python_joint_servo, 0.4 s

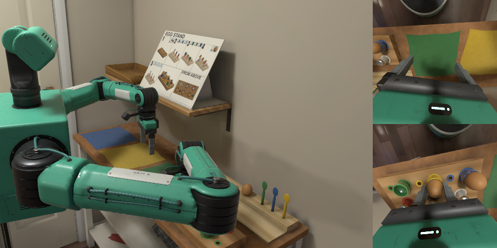R joints 89 37 -98 113 -94 82 -117, 511 -125 83, 0 0 -100, -22 97 0, 42. L joints 87 51 -80 125 93 -97 75, 460 199 178, 0 0 -100, 0 100 0, 110. Torso joints 593. Base. Camera 116 -977 741, 38 86 -35, 92 -39 3
right.servo_j([1.558, 0.652, -1.716, 1.976, -1.645, 1.429, -2.036])
right.gripper.move(0.042)
left.servo_j([1.515, 0.885, -1.398, 2.185, 1.615, -1.697, 1.301])
left.gripper.move(0.110)
torso.move(0.593)
base.move(0.000, 0.000, 0.000)

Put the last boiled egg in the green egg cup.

right.servo_j([1.557, 0.650, -1.717, 1.973, -1.646, 1.429, -2.037])
right.gripper.move(0.054)
